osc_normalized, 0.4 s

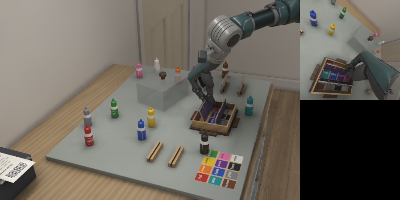R 459 -227 75, -28 0 -96, 93 -25 -27, 0, tips 13 39 124, 23 49 125, 6 54 125, -10 43 55, -22 42 51. Base. Camera 222 691 596, 37 -79 -48, -92 -40 -5

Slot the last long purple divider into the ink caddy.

[-0.024, 0.007, -0.002, -0.004, -0.075, 0.001, 1.00, 0.000, 0.000, 0.000, 0.000, 0.000, 0.000, 0.000, 0.000, 0.000, 0.000, 0.000, 0.000, 0.000, 0.000, 0.000, 0.000, 0.000, 0.000]
